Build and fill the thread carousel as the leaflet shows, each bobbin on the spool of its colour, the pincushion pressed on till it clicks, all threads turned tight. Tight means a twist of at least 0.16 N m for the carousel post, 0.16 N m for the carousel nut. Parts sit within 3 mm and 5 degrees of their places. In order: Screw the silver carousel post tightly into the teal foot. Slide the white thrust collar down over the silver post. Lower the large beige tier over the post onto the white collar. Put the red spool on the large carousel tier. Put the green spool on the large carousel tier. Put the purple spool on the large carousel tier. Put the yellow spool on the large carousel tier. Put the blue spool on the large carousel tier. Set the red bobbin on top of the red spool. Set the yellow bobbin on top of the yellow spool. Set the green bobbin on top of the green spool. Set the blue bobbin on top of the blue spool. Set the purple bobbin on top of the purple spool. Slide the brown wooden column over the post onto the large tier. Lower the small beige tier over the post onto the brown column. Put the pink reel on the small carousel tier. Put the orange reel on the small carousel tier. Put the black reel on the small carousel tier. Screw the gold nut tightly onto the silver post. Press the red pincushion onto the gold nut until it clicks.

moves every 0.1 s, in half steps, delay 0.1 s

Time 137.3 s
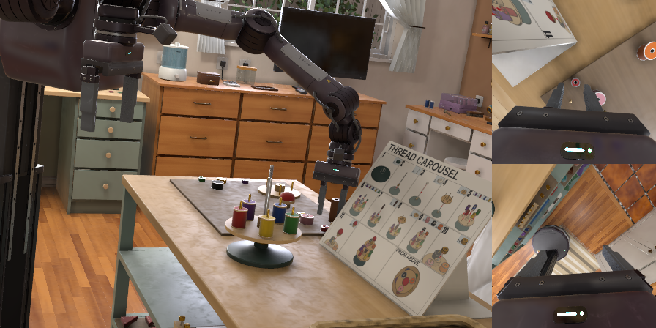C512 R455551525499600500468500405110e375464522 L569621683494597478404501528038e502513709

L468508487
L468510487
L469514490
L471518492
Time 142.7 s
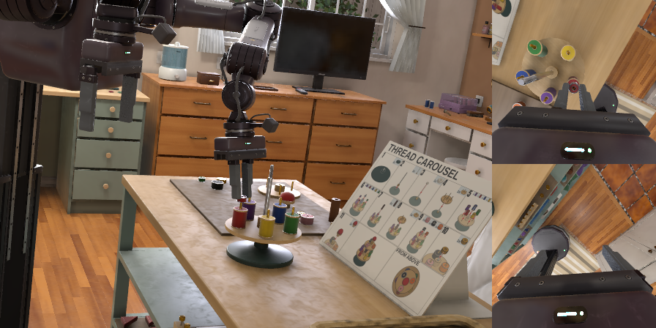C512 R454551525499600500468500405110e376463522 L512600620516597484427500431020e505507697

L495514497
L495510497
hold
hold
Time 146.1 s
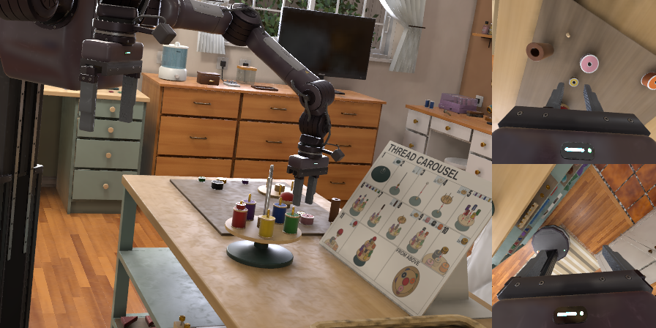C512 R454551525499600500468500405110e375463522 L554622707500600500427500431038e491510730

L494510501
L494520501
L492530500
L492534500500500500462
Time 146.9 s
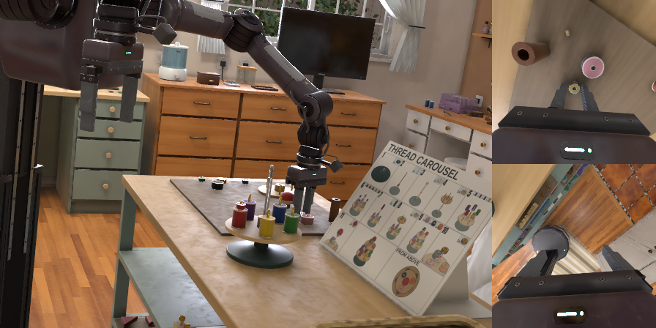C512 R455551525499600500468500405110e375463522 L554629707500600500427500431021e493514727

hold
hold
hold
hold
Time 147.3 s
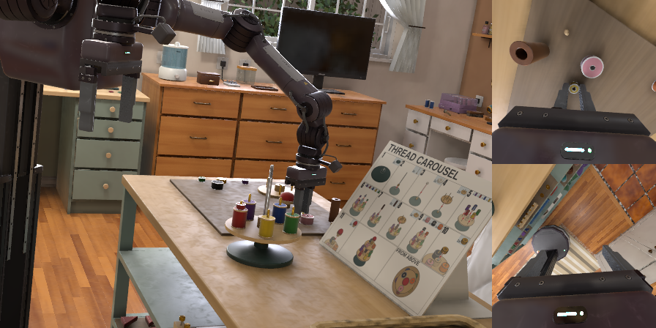C512 R454551525499600500468500405110e376463522 L554629707500600500427500431020e493514727

L492490498
L493476494
L492462480
L488452461
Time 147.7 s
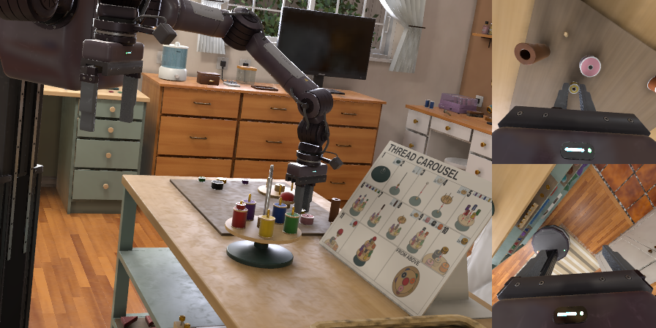C512 R455551525499600500468500405110e376463522 L554625705500600500427500431020e492512729

L484448440e526482462
L481448421e530482453
L480452406e533496449
L478460400e534502444
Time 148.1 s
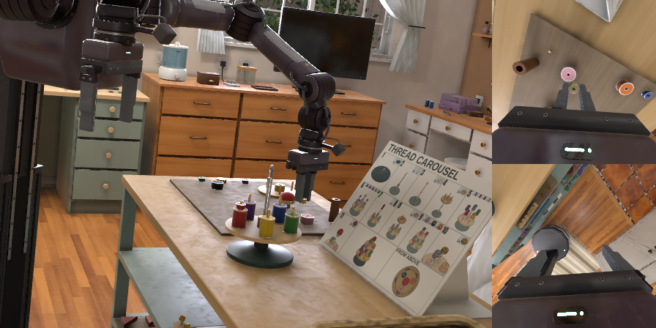C512 R454551525499600500468500405110e375463522 L552613688501600500427500431020e494507726

L478464398e535498436
L480464396
L480464396
L481464394
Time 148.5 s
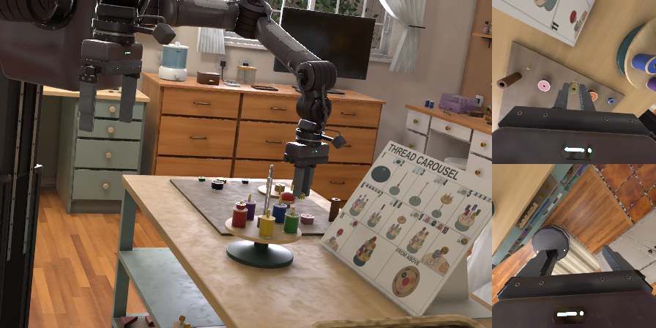C512 R454551525499600500468500405110e375463522 L548605666500600500427500431020e499504715

L479464394
L476464395
L476468395e521492415
L479474394e516480401
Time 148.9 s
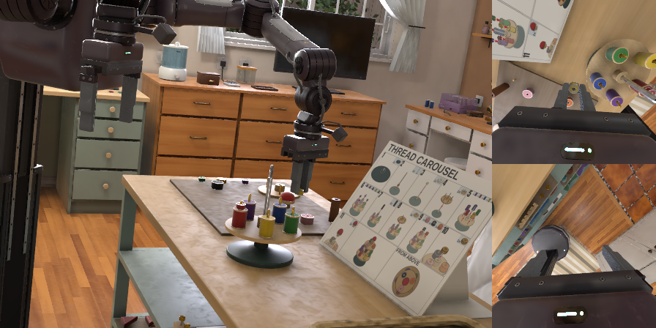C512 R454551525499600500468500405110e376463522 L544597643500600500427500431020e504502700

L474484397
L467490400
L453496409
L445504421
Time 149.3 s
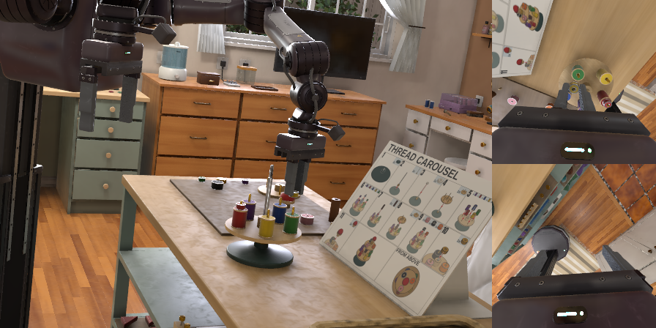C512 R454551525499600500468500405110e375463522 L537595621500600500427500431020e505500683

L445506440e497506453
L450506455e496494460
L465504472e497496475
L478504485
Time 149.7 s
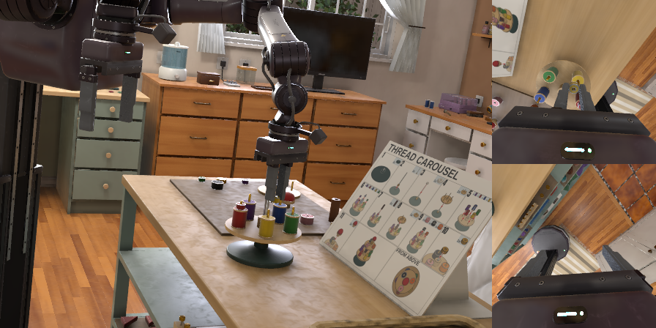C512 R454551525499600500468500405110e376463522 L528596611500600500427500431020e504499675

L489504496
hold
hold
hold
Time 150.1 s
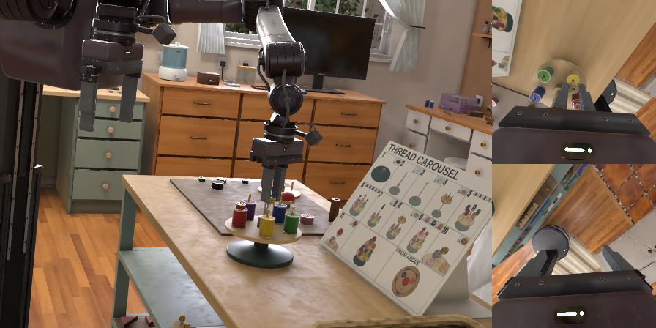C512 R454551525499600500468500405110e376463522 L527596610500600500427500431020e504499674

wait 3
L496504501
L496508501
L494516501
L494522501
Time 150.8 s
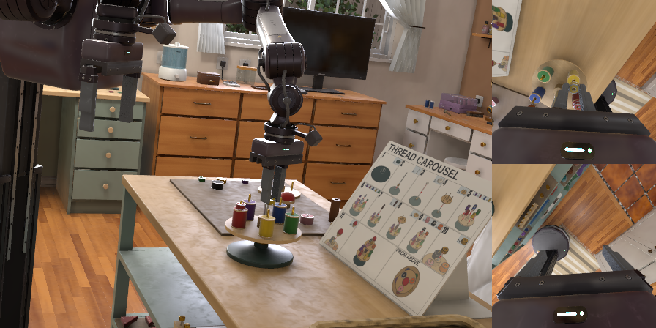C512 R454551525499600500468500405110e376463522 L527597610500600500427500431020e504500675

L496526499
L496528499500500498511
L494522499
L494516499
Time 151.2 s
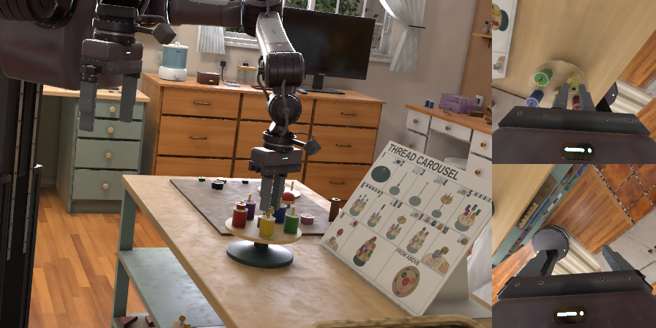C512 R454551525499600500468500405110e376463522 L527603611500600500427500431020e504503674

hold
hold
hold
hold
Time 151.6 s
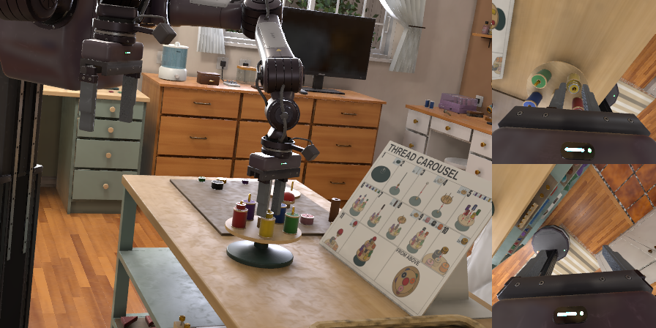C512 R454551525499600500468500405110e376463522 L527604610501600500427500431031e504503674

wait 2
L496488501502500500507
L499472506
L510460520
L524460542500498500500
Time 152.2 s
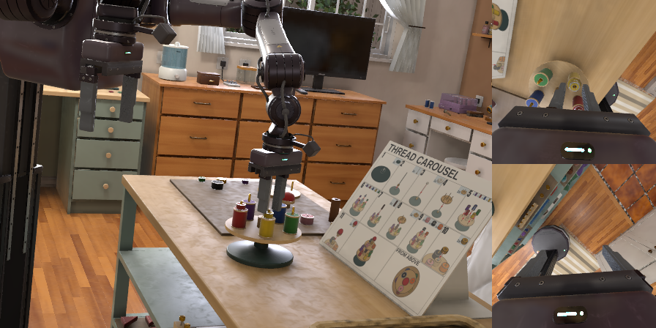C512 R454551525499600500468500405110e376463522 L528600611500600501427501431038e505500676

L538468563
L543482582500496502500
L528494591
L505504595502496500500
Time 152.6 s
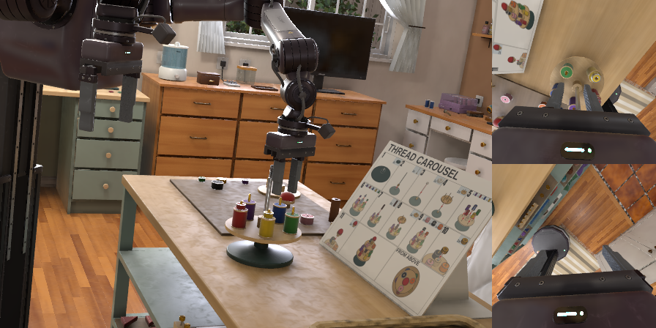C512 R454551525499600500468500405110e376463522 L537593627500600500429500430038e505497691

L481510596e488498579
L460516598500498500500
L453520599500496500500
L451522600
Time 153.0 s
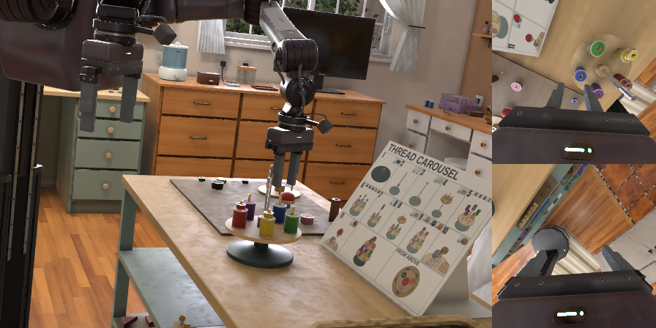C512 R454551525499600500468500405110e375463522 L533596648500600500430500428038e500496711

L453524599502496500500
L454524597
L454524597502496502500
L452522598
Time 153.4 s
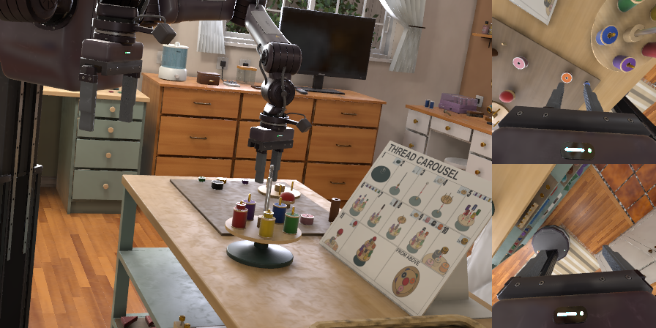C512 R454551525499600500468500405110e376463522 L524601670500600500432500427038e490500731

L452522598500498500500
L453522599500496500500
L453522599
L452524598502496500500
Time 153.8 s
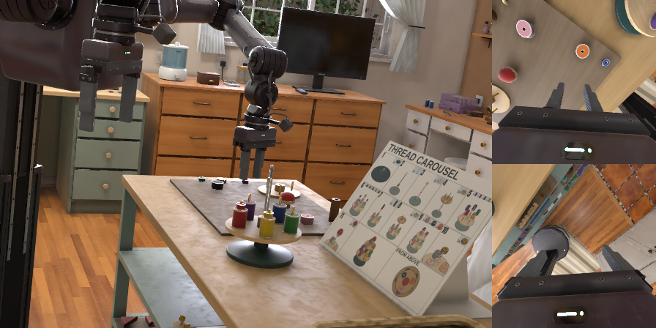C512 R454551525499600500468500405110e376463522 L515605692500600500434500425038e471506749

L453524601
L453524601502496500500
L453522601e425510528
L451522600500496500500
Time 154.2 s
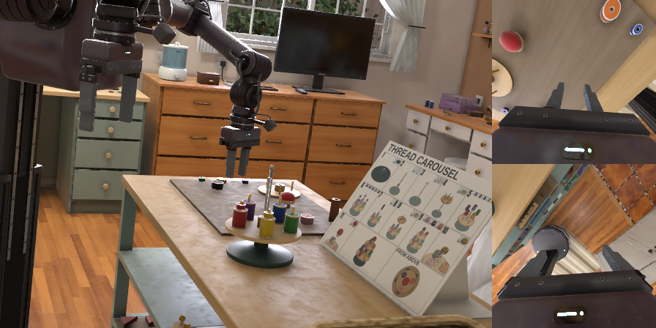C512 R454551525499600500468500405110e376463522 L506611715500600500436500423038e448512759

L451522600
L453522599500496500500
L453524599
L454524597500498500500e471500500
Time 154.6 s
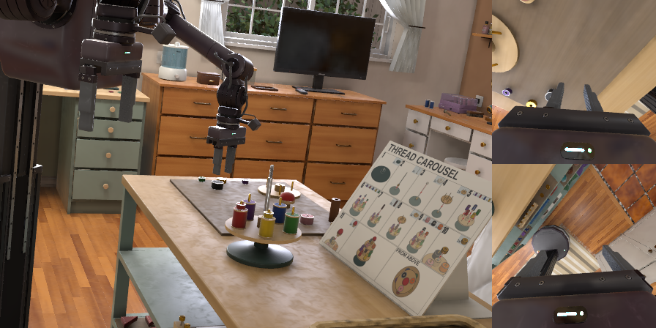C512 R454551525499600500468500405110e376463522 L496615737500600500438500422038e429512761

L452522596500498500500e484502499
L454522595500496500500e498502500
R491500492 L458520585
L466516569502498500500
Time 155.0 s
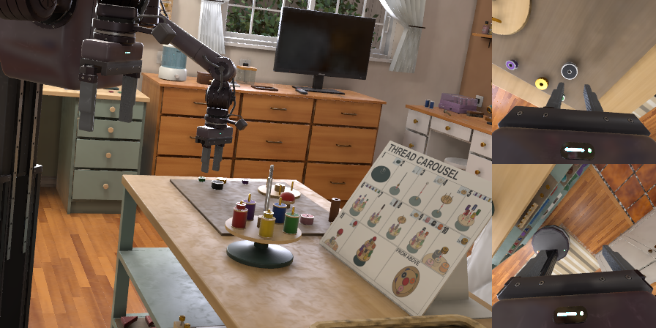C512 R454551525499600500468500405110e376463522 L487620759500600500440500420038e418511760

L477510544
L483506521
L490502508
hold
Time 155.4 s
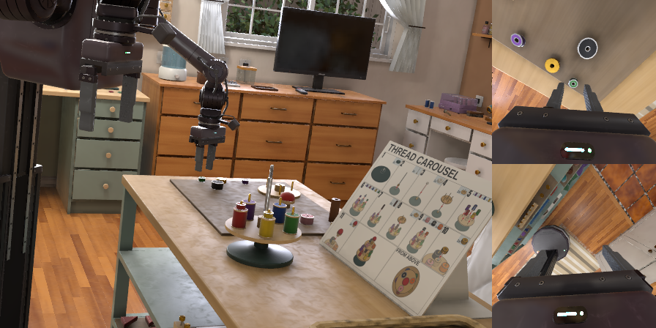C512 R454551525499600500468500405110e376463522 L483622768500600501440500420038e417510760

hold
hold
L495510497
L495522497
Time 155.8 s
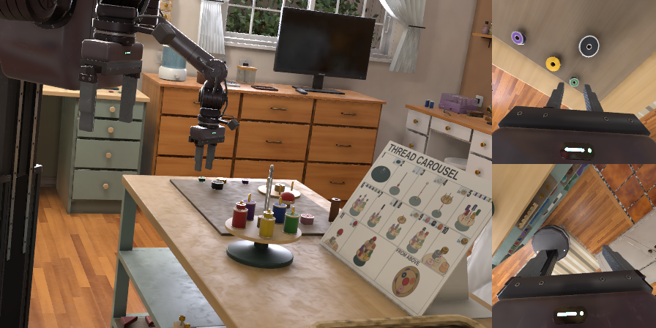C512 R454551525499600500468500405110e376463522 L483623768500600501440500420038e418510760

L496530497e552516506
L496532497498500500462
L495526497
L495514497
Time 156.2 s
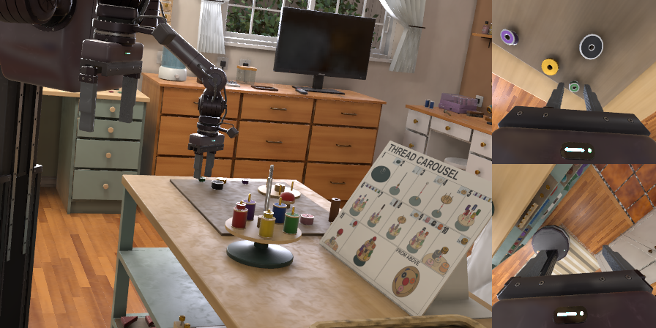C512 R454551525499600500468500405110e376463522 L483629768500600500440500420038e421512760

L495506497
hold
hold
hold
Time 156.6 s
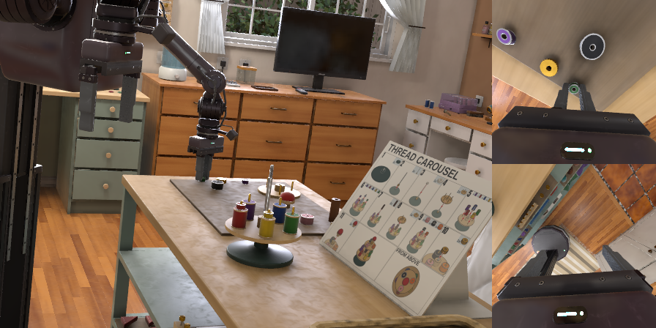C512 R454551525499600500468500405110e376463522 L483630768500600500440500420020e421512760

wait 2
L497490493
L498480487500498500500
R491500492 L504470472
L512462451500496500500
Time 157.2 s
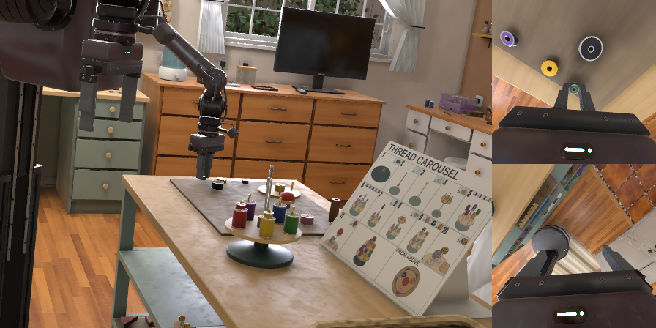C512 R454551525499600500468500405110e376463522 L484627767500600500441500419020e419511760

L521462429500494500500e542508504
L528466412500494500500e556514505
L534472403500494500500e574510507
L535476399500494500500e589506506
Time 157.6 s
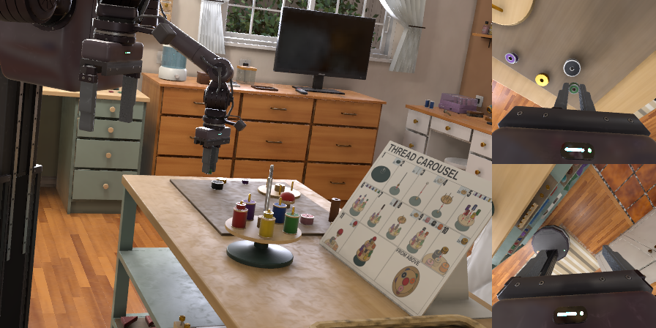C512 R454551525499600500468500405110e376463522 L490618751500600501444501417020e423513760

L537478399500494500500e602502502
L537478397500494502500e610496500
L535478397498494502500e618492491
L535478397498492500500e620490481
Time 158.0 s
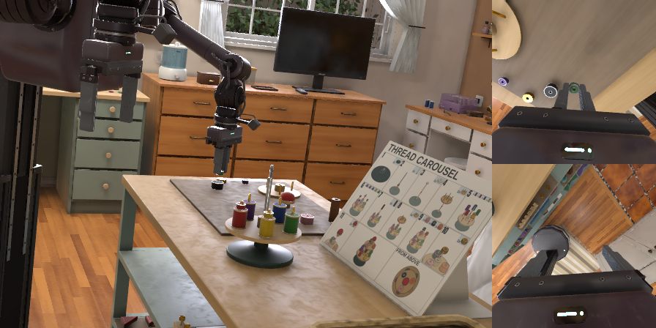C512 R454551525499600500468500405110e376463522 L499613728500600501448501415020e439513760

L535480397500492500500
L537478397500492500500
L535478397500492500500
L535478397500494500500
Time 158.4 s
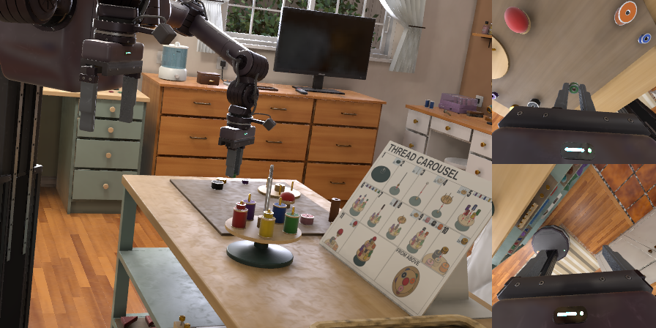C512 R455551525499600500468500405110e376463522 L508608706500600500453500412020e462510754

L535478397500494500500
L535478397500492500500e603476427
L536478395500492500500
L538478395500492500500
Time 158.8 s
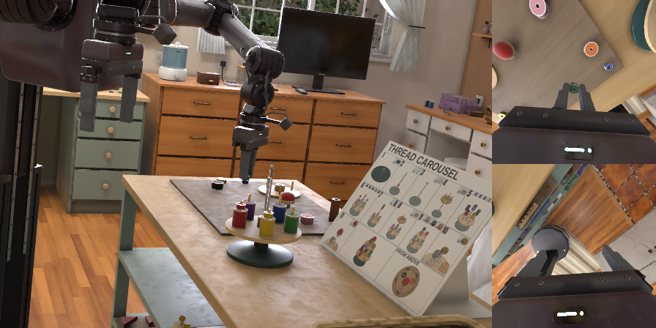C512 R455551525499600500468500405110e376463522 L516603684500600501458501409020e483505739

L536478395498494500500
L535478397498494500500
L535478399500494500500
L535480397500492500500e549478400
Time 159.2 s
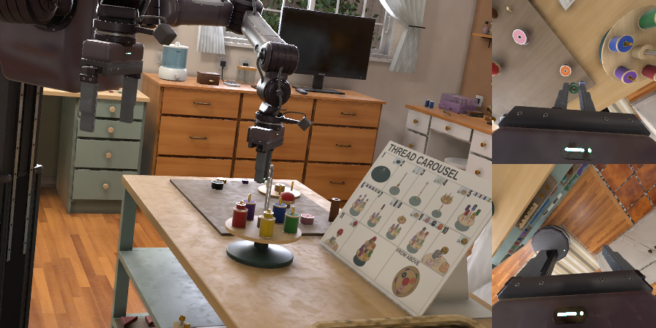C512 R455551525499600500468500405110e376463522 L525598661499600500462500407020e497503721

L536480395500492498500e542476392
L537480397500494498500e533490397
L534492401500494500500e525502395
L533502407500494500500
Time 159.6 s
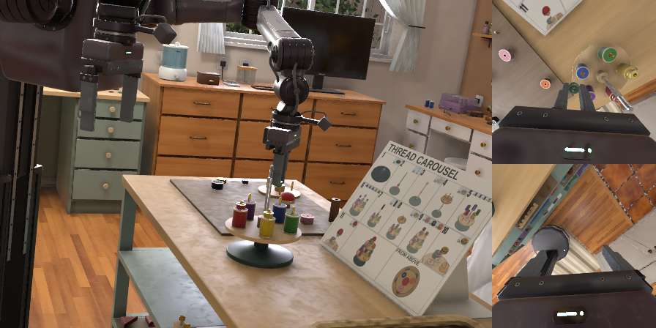C512 R455551525499600500468500405110e376463522 L534594639499600500467500405020e504499698

L526506420500494498500
L519508438
L510508461498498500500
L502506480498498500500
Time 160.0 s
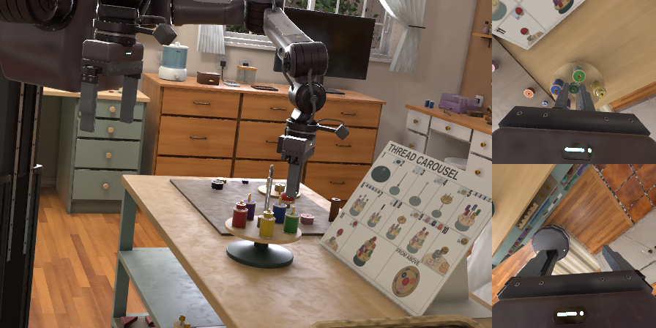C512 R455551525499600500468500405110e376463522 L540596623500600501471501404020e505501683

L498504491
hold
hold
hold
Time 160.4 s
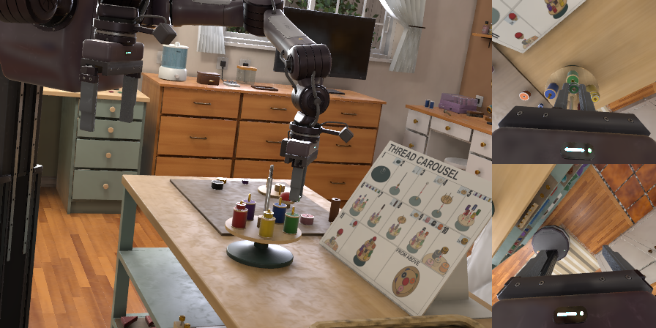C512 R455551525499600500468500405110e376463522 L541596621500600500471500404020e505501682

hold
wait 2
L494504501
L493506503
L493510503
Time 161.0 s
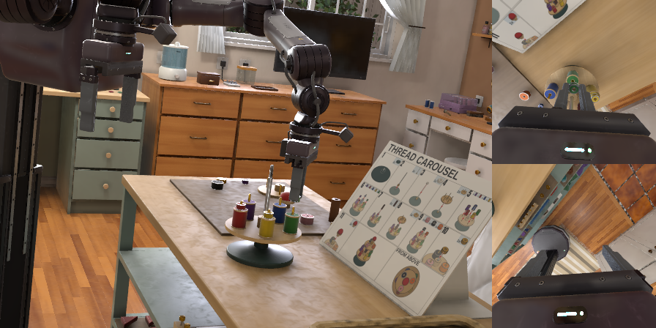C512 R455551525499600500468500405110e376463522 L541596621500600500471500404020e505501682

L493514503
L496520501
L496524501
L494524501
